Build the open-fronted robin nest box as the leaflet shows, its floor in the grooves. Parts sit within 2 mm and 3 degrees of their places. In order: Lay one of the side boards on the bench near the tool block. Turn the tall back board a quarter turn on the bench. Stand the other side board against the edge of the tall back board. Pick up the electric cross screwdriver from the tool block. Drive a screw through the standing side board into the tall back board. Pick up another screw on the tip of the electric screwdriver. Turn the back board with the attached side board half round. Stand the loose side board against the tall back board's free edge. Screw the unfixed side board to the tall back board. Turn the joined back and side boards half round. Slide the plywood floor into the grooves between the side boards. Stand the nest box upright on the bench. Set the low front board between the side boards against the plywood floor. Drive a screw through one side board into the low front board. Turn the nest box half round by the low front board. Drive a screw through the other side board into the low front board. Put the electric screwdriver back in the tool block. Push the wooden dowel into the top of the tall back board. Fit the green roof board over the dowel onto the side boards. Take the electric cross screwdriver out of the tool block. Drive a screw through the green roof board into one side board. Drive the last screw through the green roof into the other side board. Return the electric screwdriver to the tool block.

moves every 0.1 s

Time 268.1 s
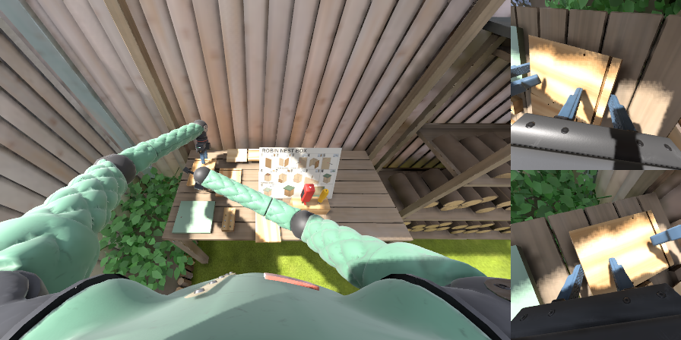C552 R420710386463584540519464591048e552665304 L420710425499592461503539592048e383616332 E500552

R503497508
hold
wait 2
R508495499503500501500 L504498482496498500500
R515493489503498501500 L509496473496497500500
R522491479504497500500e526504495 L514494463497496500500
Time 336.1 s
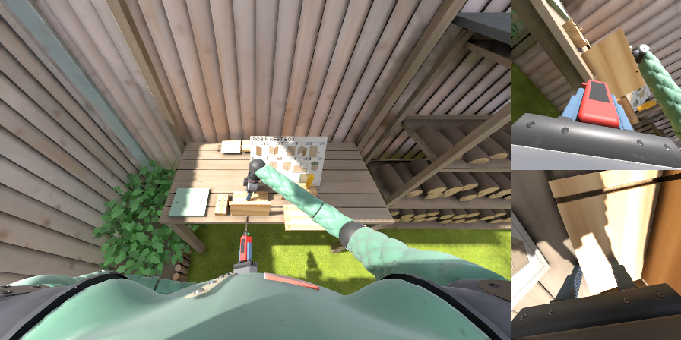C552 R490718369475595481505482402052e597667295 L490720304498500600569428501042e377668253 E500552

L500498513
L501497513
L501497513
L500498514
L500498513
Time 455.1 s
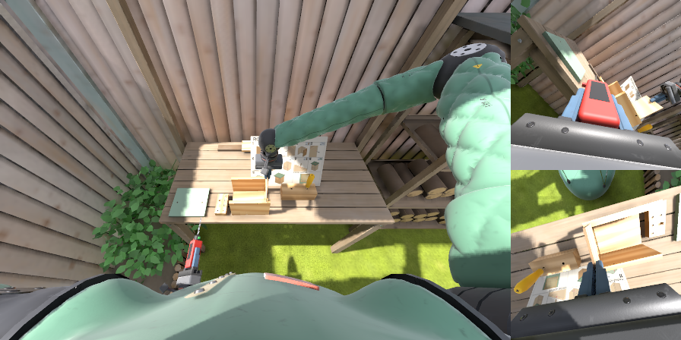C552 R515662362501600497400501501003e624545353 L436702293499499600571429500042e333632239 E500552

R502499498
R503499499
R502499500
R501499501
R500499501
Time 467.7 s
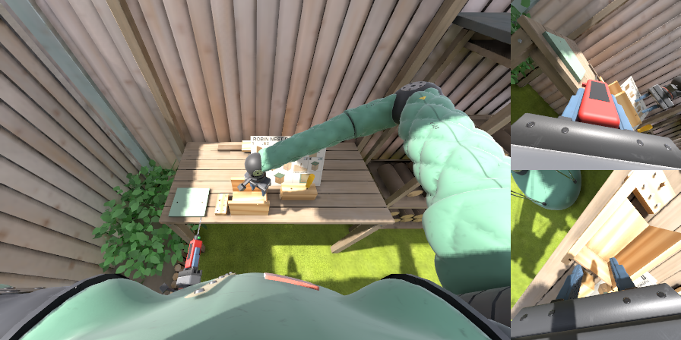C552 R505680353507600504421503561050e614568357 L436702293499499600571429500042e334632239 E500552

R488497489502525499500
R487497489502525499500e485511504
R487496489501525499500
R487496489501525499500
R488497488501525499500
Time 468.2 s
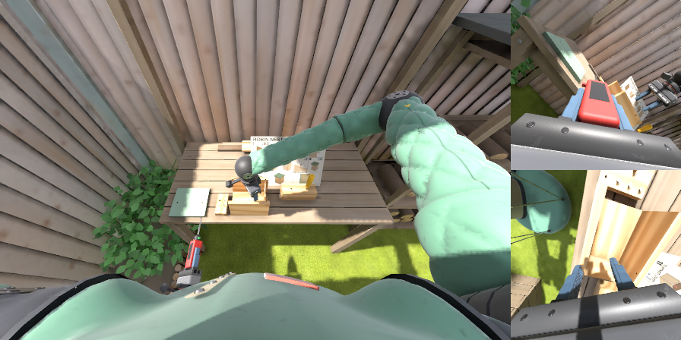C552 R498679348511599503456502590050e607575358 L436703293499499600571429500042e334632239 E500552

R488497489501525499500
R488498489501525499500
R489501490501522499500
R491506491501518499500e487514501
R495509495501511499500
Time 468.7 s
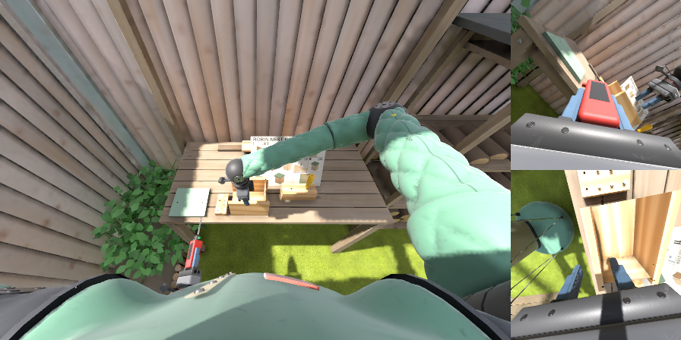C552 R492680343513599500496501600050e602583358 L436702293499499600571429500042e334632239 E500552

R499511497
hold
R501501499
hold
hold
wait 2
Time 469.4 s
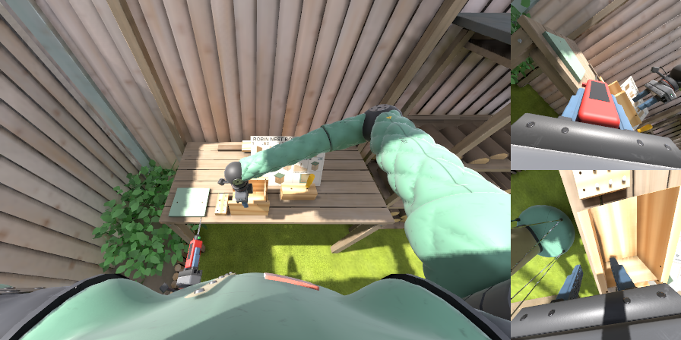C552 R491683342514599500500500600050e601585358 L436702293499499600571429500042e334632239 E500552

hold
R500498500
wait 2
R501500499
R501504499
R501510500
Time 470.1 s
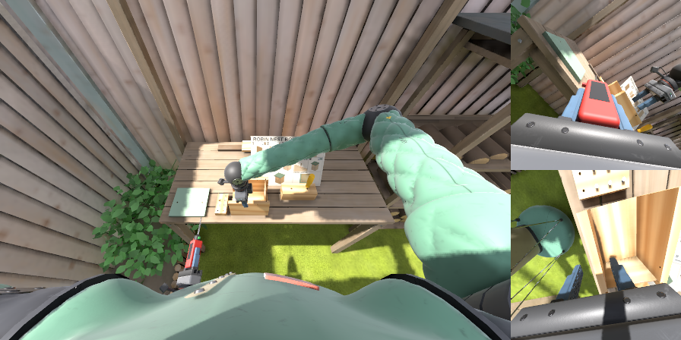C552 R491684342514599500500500600050e601585358 L436702293499499600571429500042e334632239 E500552

R502518500
R504525499
R505528498
R505529499e497515496
R504524499e496512497
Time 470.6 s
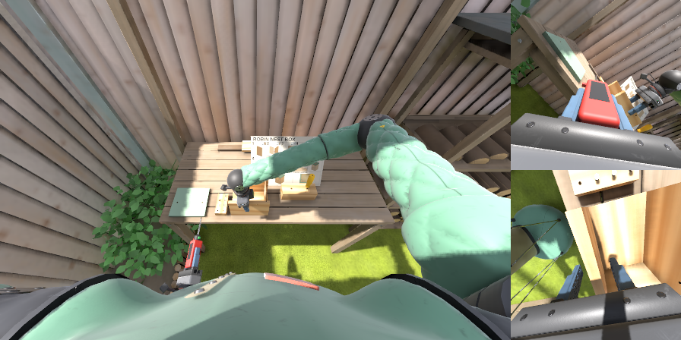C552 R492697343514599499500501600050e600592356 L436702293499499600571429500042e334632239 E500552

R504518499e497510497
R503510499e498507498
hold
hold
R501498499500501500460
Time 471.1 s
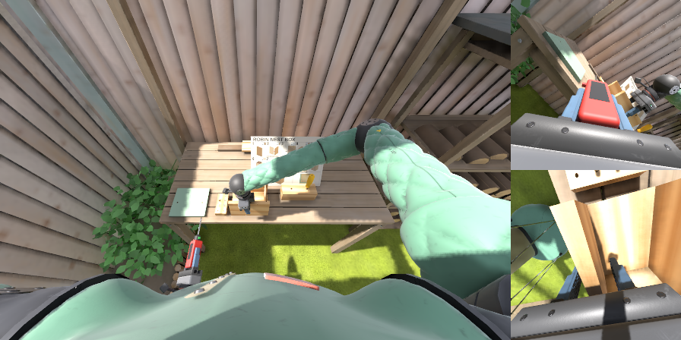C552 R493702343514599500500500600050e600595355 L436702293499499600571429500042e334632239 E500552

R501499499500501500460
R501499499500500500460
R501499499500499500464
hold
hold
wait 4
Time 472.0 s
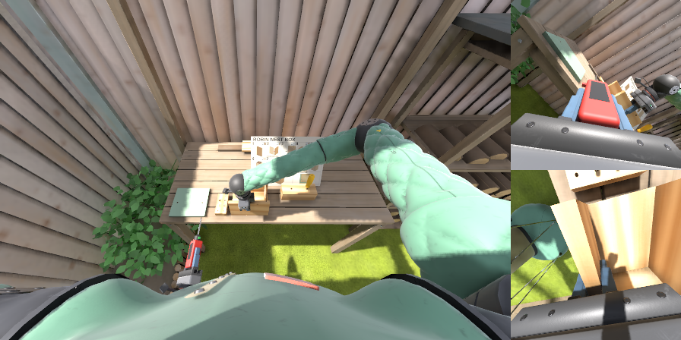C552 R493702343514599500499500600016e600595355 L436702293499499600571429500042e334632239 E500552

R500495499500501501500
R500491499500501503500
R500485499501500510500
R500480499502500517500
R501479500502500521500
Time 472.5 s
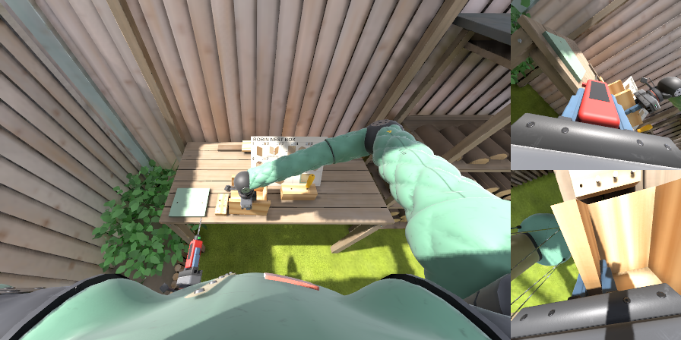C552 R493698342500600498499502600016e610595352 L436702293499499600571429500042e334632239 E500552

R501481500501501521500
R501483500501501521500e541502479
R500485500502501521500e538503478
R499486501502501522500
R500488500502501522500
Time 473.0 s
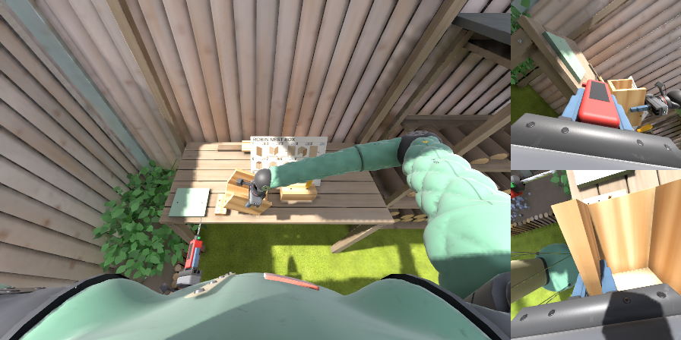C552 R492691342462592498499502600016e631597340 L435703293499499600571429500042e333632239 E500552

R501490500502501522500
R501491500502501521500
R501494500501501522500
R502496500501501522500
R502498499501501521500e512496492
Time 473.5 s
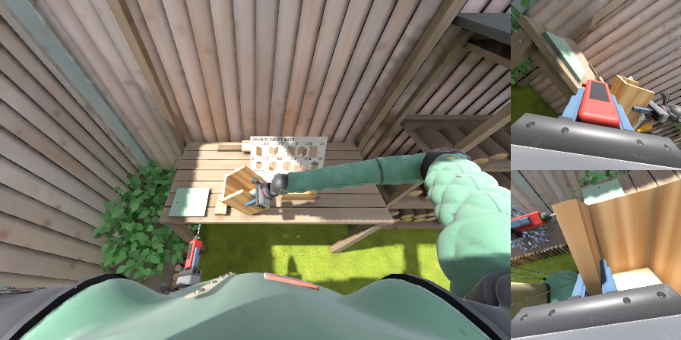C552 R491689343429571498499502600016e645602327 L435703294499499600571429500042e333632239 E500552

R501499500501501521500e499478512
R501501503502502517500e484461532
R502501502501501512500
R502500497500499510500e480471527
R502500498501499509500
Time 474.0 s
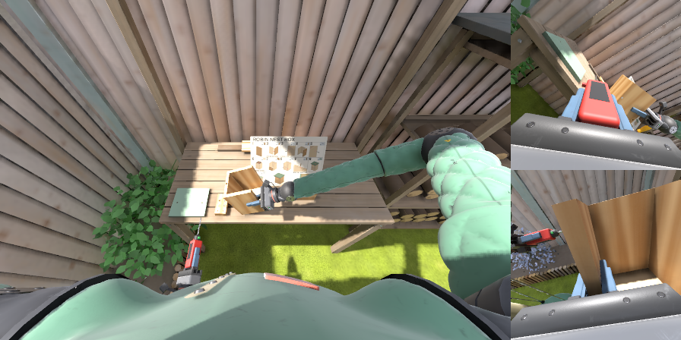C552 R492690343412548500500501600016e641589336 L435703293499499600571429500042e333632239 E500552

R502501497501499511500
R502503498500500515500
R502507499501500519500e491520499
R503508499501500518500e498531489
R504508499501500515500e500531487
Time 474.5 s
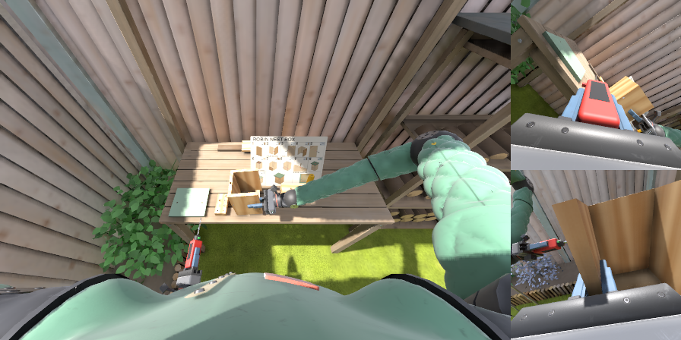C552 R493693343403522499499501600016e638595337 L435702293499499600571429500042e333632239 E500552

R504507499500501509500
R502506499500501505500
R500504499
R500504499499500499534
hold
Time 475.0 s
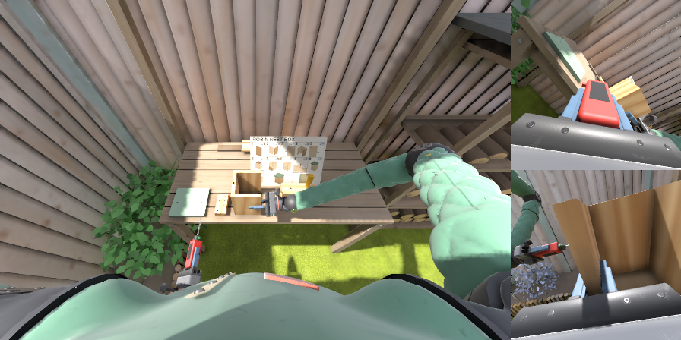C552 R493696343401512500500500600016e638602334 L435702294499499600571429500042e333632240 E500552

hold
hold
hold
hold
hold
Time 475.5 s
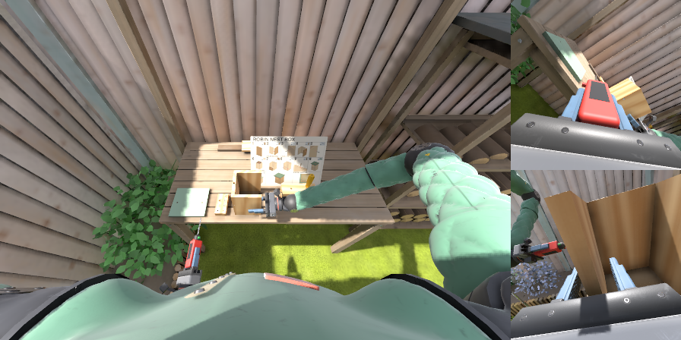C552 R493697343401513500500500600050e638602334 L435702294499499600571429500042e333632239 E500552

R501499499
hold
hold
hold
Re502506495
Re509515485
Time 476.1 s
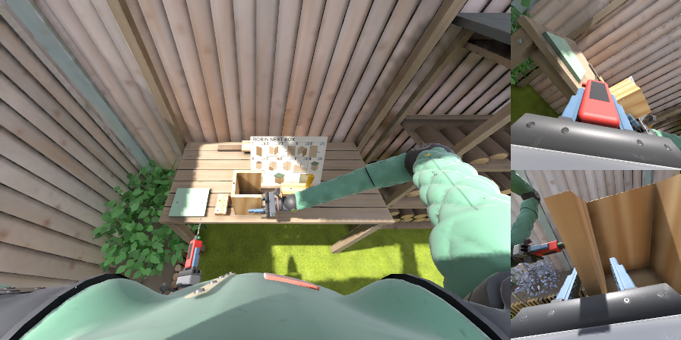C552 R493697343401514500500501600050e638602333 L435703294499499600571429500042e333632239 E500552

Re513520479
Re512522478
R501498499e510520479
Re509520479
Re507520479
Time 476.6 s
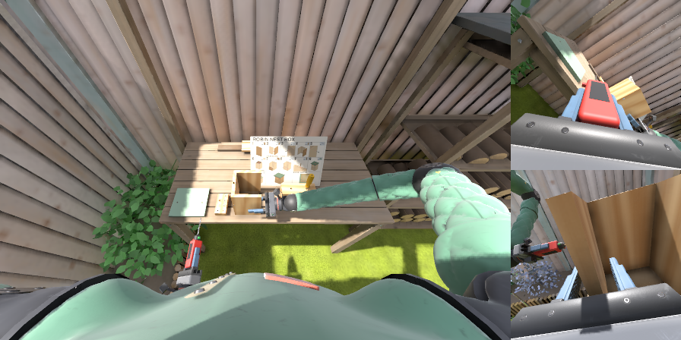C552 R493697343401514500500501600050e645613321 L435702294499499600571429500042e333632240 E500552

Re506520479
Re505519480
Re504518481
Re503518481
Re502516483
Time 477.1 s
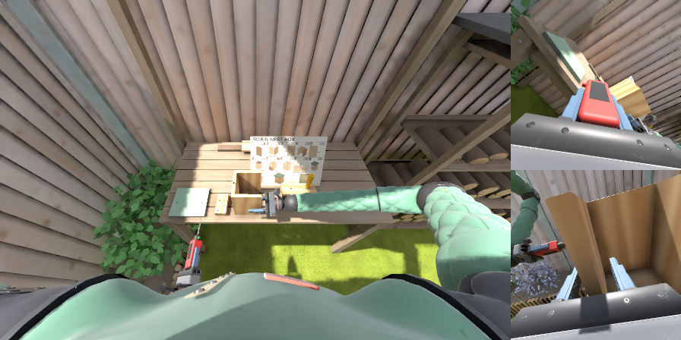C552 R493697343401514500500501600050e649622310 L435702294499499600571429500042e333632240 E500552

hold
Re499505497
hold
hold
hold
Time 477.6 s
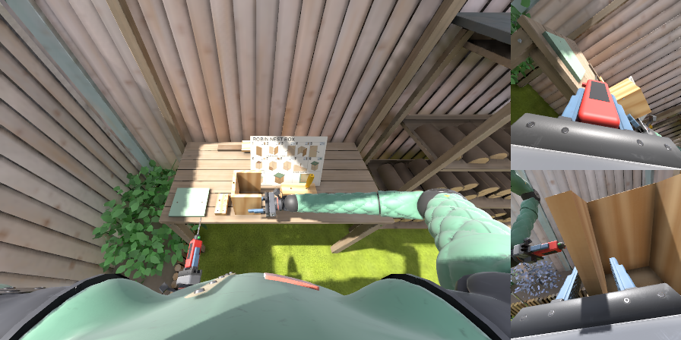C552 R493697343401514500500501600050e650625307 L435702294499499600571429500042e333632240 E500552

R511497499
R522496499
R533495499
R538494499
R540493502496503500500
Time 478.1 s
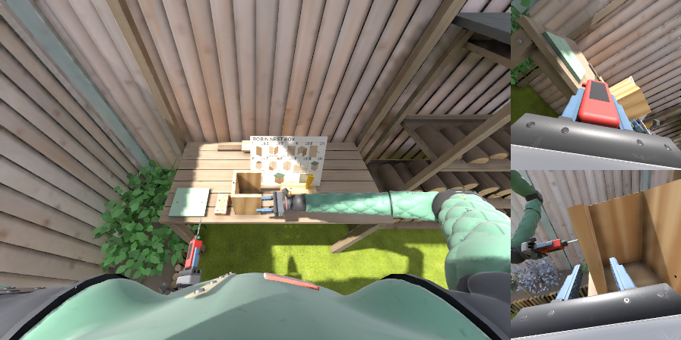C552 R505695343401514500500500600050e657619303 L435702294499499600571429500042e333632240 E500552

R536493505492506499500
R526494508487510498500
R515495510483513498500
R509496511481515497500
R508496511481516497500
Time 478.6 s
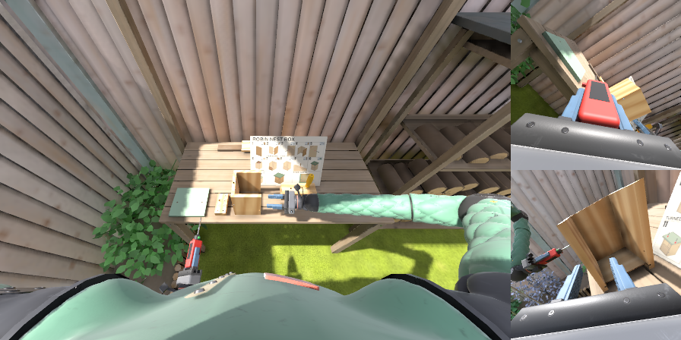C552 R517693348403519515519525595050e666613295 L435702294499499600571429500042e333632240 E500552

R509496512480516497500
R509497511480516497500
R510497511481516497500
R510497510481516497500
R509497510481516497500
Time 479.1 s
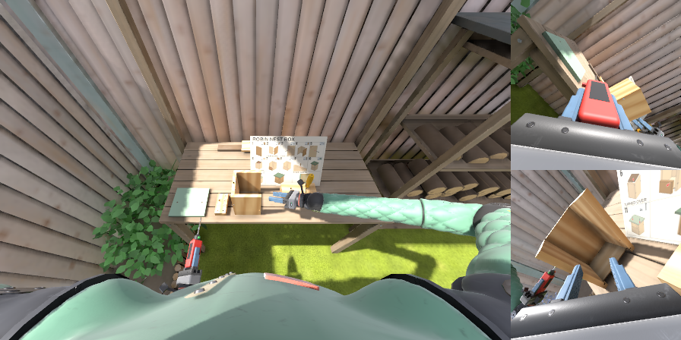C552 R522692355412533532546553571050e670614288 L435702294499499600571429500042e333632240 E500552

R509497510481516497500
R509497510481516497500
R510497510481516497500
R509497509481515497500
R509498509481515497500
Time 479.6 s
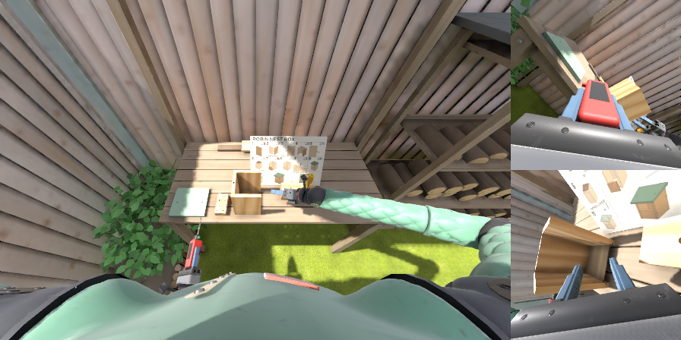C552 R527691361425552541565569532050e671619280 L435702294499499600571429500042e333632240 E500552

R509497509481516497500
R510497507481516497500
R509497505482516498500
R509497504481517498500e494505504
R508497502482517497500e494505506
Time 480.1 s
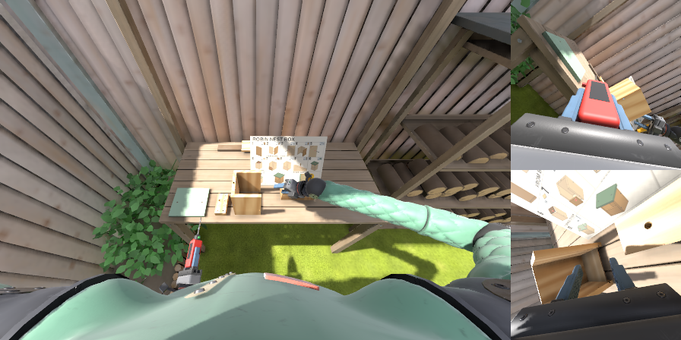C552 R531690364438568540571570492050e669623278 L435702294499499600571429500042e333632240 E500552

R508496501483517497500e493505507
R507497498482518497500
R507496496482518497500
R507496494483518498500
R506495493484518498500
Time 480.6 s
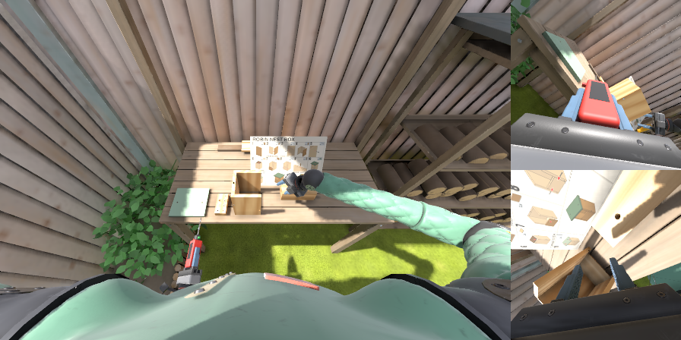C552 R535689364455584531563554444050e666626280 L435702294499499600571429500042e333632240 E500552

R506495491484519497500
R505496489484519497500
R505496488485519497500e493505507
R505496486485520497500
R505495485485520497500
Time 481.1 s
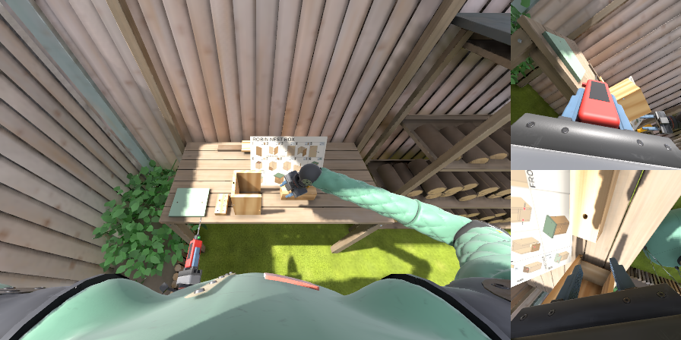C552 R538687359468592521542534416050e663629282 L435702294499499600571429500042e333632240 E500552

R504495485485519497500
R504494485484520497500
R503495485485519497500
R503496487487517498500
R503496490491513498500
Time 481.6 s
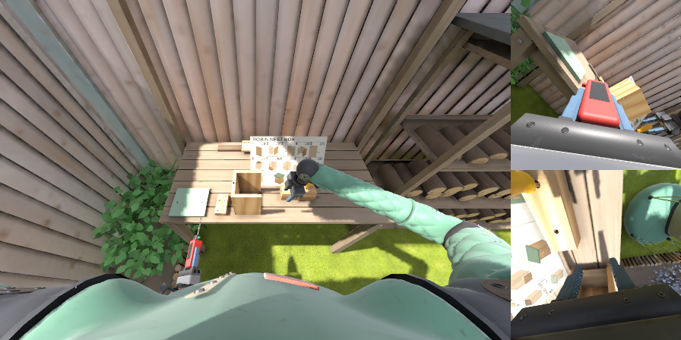C552 R540685351478597503507504400050e659633283 L435702294499499600571429500042e333632240 E500552

R502497494495507499500
hold
hold
hold
B506503500
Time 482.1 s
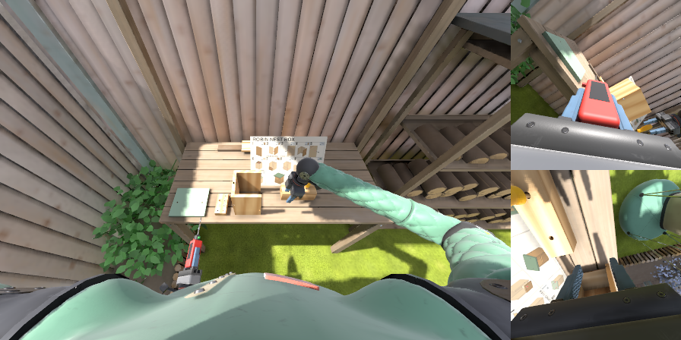C552 R540685350479598500501500400050e659633283 L435702294499499600571429500042e333632240 E500552

B515507501
B526511501
B533514501
B537516502
B535516502
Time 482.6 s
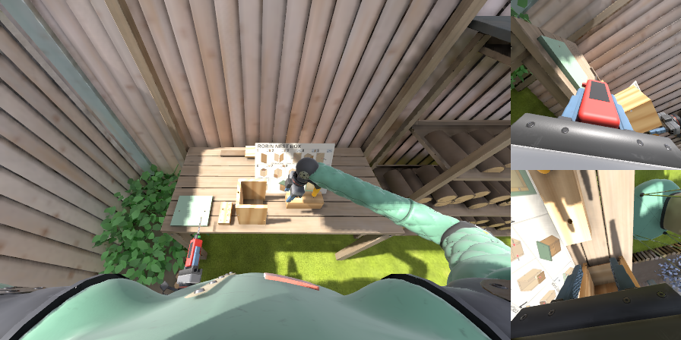C552 R540685351479598499501499400050e659633281 L435703295499499600571429500042e334632238 E500552

B531514501
R501497494 B523510501
B513506501
hold
hold
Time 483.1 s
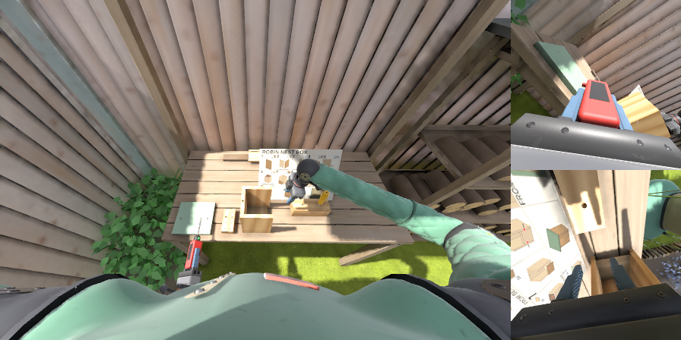C552 R541684348479598500501500400050e660633281 L436702293499499600571429500042e333632239 E500552

hold
hold
hold
hold
hold
